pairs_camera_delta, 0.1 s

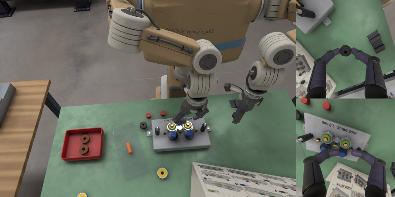R 155 85 711, 4 56 83, 95 -29 15, 27, tips 0 -22 130, 0 21 130. L 339 63 718, 5 56 82, 50 -73 47, 25, tips 0 21 146, 0 -21 147. Base. Camera 731, -5 -56 -82

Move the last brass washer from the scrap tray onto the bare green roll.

R: position x=+0 y=-10 z=-13 rotation rx=+0.2 ry=-0.1 rz=+0.1 grip=+1 thumb thumb_x=+0 thumb_y=+0 thumb_z=+0 index index_x=+0 index_y=+0 index_z=+0 | L: position x=+0 y=+0 z=+0 grip=-15 thumb thumb_x=+0 thumb_y=-16 thumb_z=-5 index index_x=+0 index_y=+23 index_z=-9 | base forward=+0 left=+0 turn_left=+0.0
